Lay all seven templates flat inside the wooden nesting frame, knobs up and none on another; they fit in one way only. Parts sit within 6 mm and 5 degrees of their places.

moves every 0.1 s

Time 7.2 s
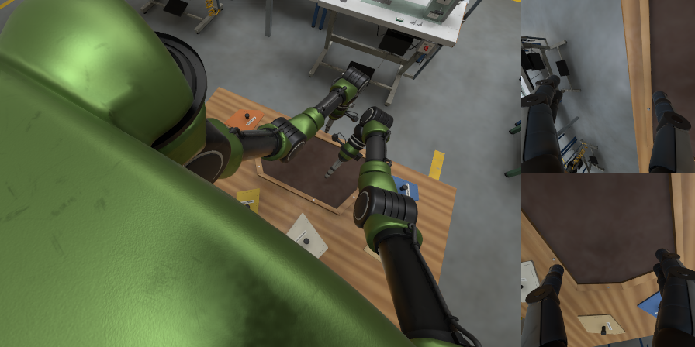C568 R580698343500600500571500570126t500425646i512574647m488574647e567618273 L584692397534588533437548438126t500575645i512426647m488426647e516629327 E546568

B525491573
B522491568
B520491561
B517492553
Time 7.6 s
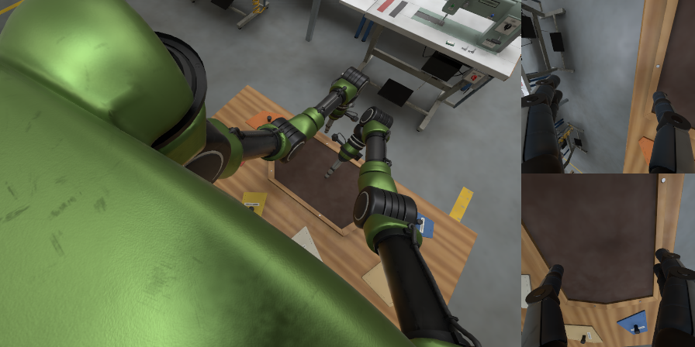C568 R580698343500600499571500570126t500425646i512574647m488574647e567619273 L584692397534588533437548438126t500575645i512426647m488426647e515629327 E546568

B515494544
B511496534
B508497524
B504498513
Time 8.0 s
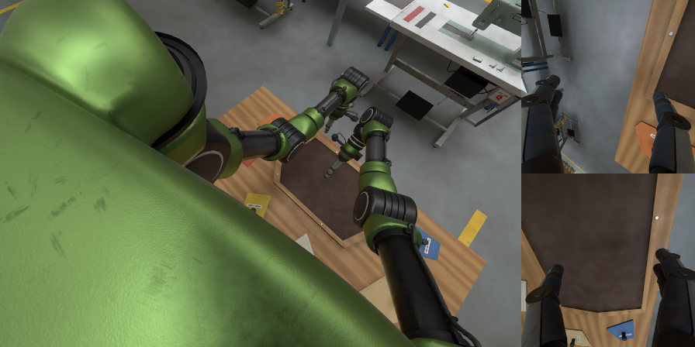C568 R579698343500600500571500570126t500425646i512574647m488574647e567619275 L584692397534588533437548438126t500575645i512426647m488426647e514629328 E546568

hold
hold
hold
hold
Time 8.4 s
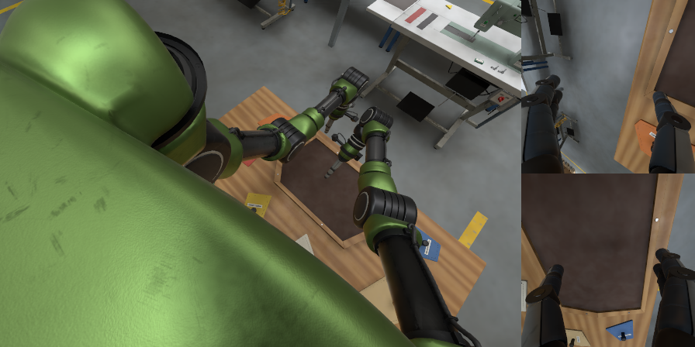C568 R580698343500600500571500570126t500425646i512574647m488574647e568619276 L584692397534588533437548438126t500575645i512426647m488426647e514629329 E546568

hold
hold
E492500
E469499
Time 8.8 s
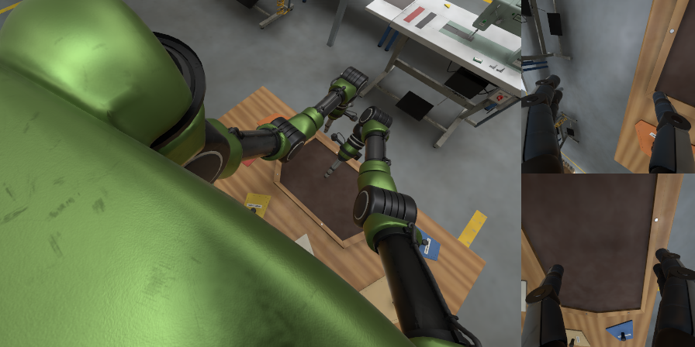C568 R578698344500600500570500571126t500425646i512574647m488574647e567618276 L582692399534588534438548437126t500575645i512426647m488426647e513629329 E545568

E436498
E404496
E381495
E373495
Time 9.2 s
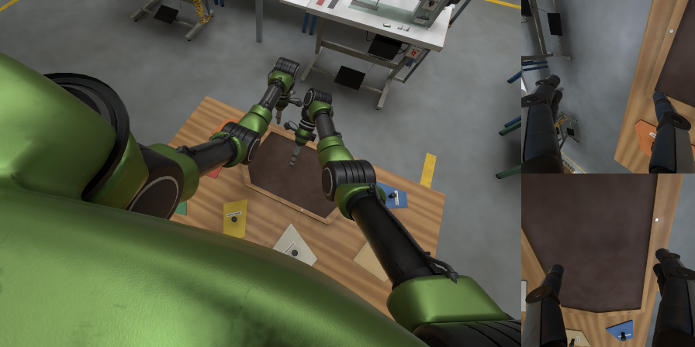C567 R531698366500600500537500593126t500425646i512574647m488574647e547619299 L513692417518588544467548419126t500575645i512426647m488426647e477629327 E522567

E383496
E409497
E445498
hold
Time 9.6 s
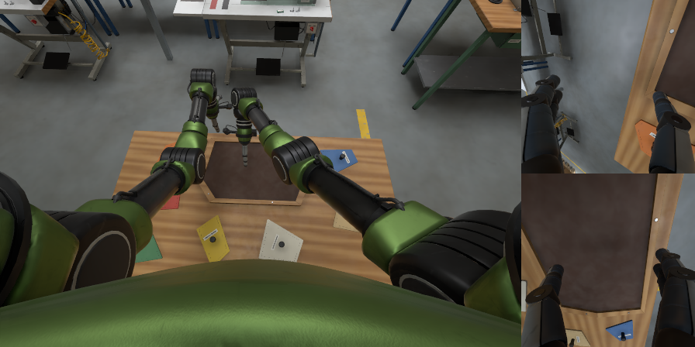C566 R481698368500600500501500600126t500425646i512574647m488574647e521619312 L447692410501588548499548412126t500575645i512426647m488426647e446630312 E501566

L501499498
hold
hold
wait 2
R507503499500505500500t500505500i500495500m500495500 L498500496497496499500t500495500i500505500m500505500
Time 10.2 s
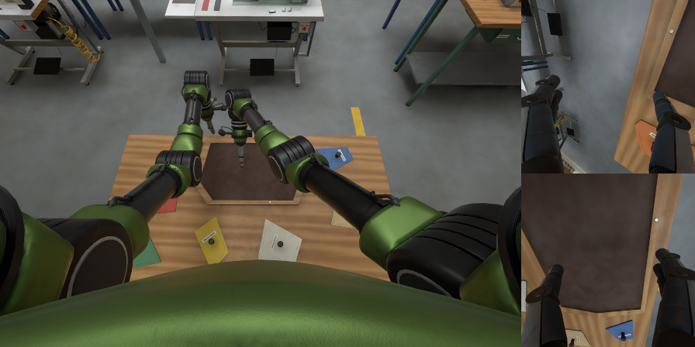C566 R479698368500600500499500600126t500425646i512574647m488574647e519619312 L444693409500588548501548412126t500575645i512426647m488426647e444630311 E500566

R515508499500511500500t500512500i500488500m500488500 L494501493494491497500t500488500i500512500m500512500
R531517499500523499500 L486501486488482495500t500488500i500512500m500512500
R545523498500533499500t500511499i500490499m500490499 L479502480482473493500t500489500i500511500m500511500
R561524494500540499500t500511499i500489499m500489499 L472504474479465491500t500489500i500511500m500511500
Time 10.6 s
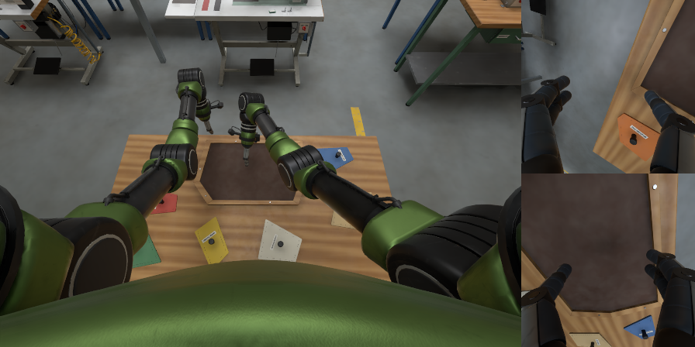C566 R489704368501600499527500596104t500439646i512560647m488560647e526625309 L438694404496594534524534409104t500561646i512440647m488440647e442627314 E500566

R571522488500543500500t500511500i500489500m500489500 L467505471478459490500t500489500i500511500m500511500
R577516481500542500500t500512500i500488500m500488500 L463507470480456490500t500489500i500511500m500511500
R578511476500541501500t500513500i500487500m500487500 L460507470483453491500t500489500i500511500m500511500
R577506471500538501500t500512500i500488500m500488500 L458509472487452492500t500489500i500511500m500511500
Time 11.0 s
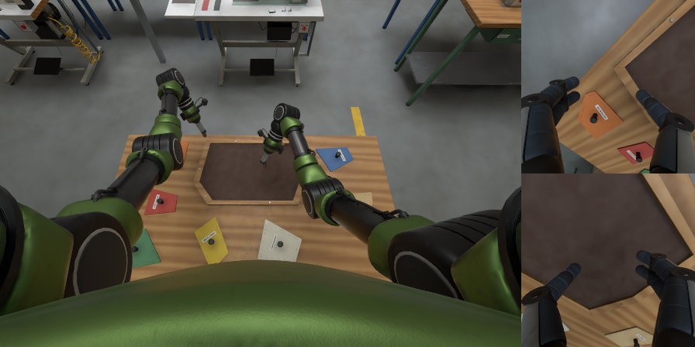C566 R515710363500600499569501572074t500454645i512545646m488545646e543641294 L425697394496599510570509429077t500548646i512453647m488453647e432621318 E500566

R576503468500537500500t500512500i500488500m500488500 L456511474490451494500t500489500i500511500m500511500
R575501465500536500500t500504500i500498500m500498500 L456513477493450495500t500489500i500512500m500512500
R574500464500536500500t500508499i500494499m500494499 L456514479495449497500t500498500i500502500m500502500
R573500462500536500500t500503500i500497500m500497500 L456514481497449499500t500488498i500509499m500509499
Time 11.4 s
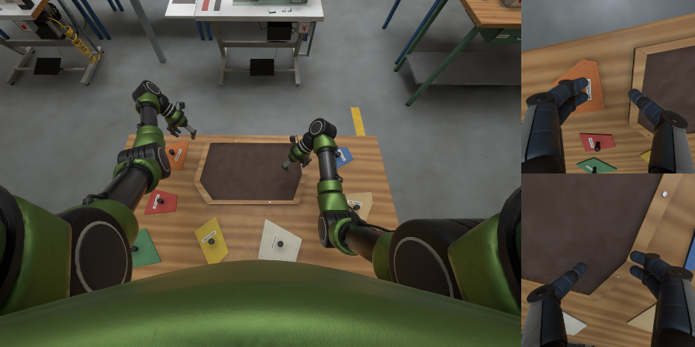C566 R540710352499600499593501537058t500463645i512538646m488538646e555651275 L411701387499600499598501480058t500538646i512463647m488463647e423625312 E500566

R572500460500536499500t500505500i500495500m500495500 L457514482498449500500t500498500i500501500m500501500
R571499458500537499500i500495501m500495501 L458515483499449501500t500488498i500510499m500510499
R570498457500537499500t500511498i500492499m500492499 L460516484500450503500t500500501i500502500m500502500
R569498456499538498500t500501500i500498500m500498500 L464517485500454504500t500491498i500507499m500507499
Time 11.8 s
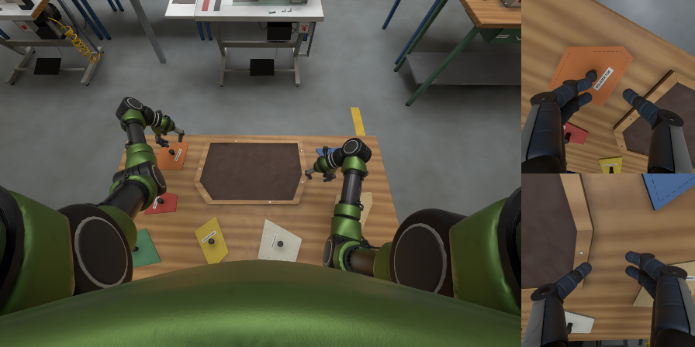C566 R561710340498600499600502499048t500467645i512532647m488532647e557654257 L398706382499600497595502532043t500530645i512470646m488470646e418633301 E500566

R569498455499539498500 L470517488501461505500t500503500i500498500m500498500
R568499454499539498500 L481515492501475504500t500503500
R567499454499539497500 L492512496
R564500454499538496500 Lt500503501
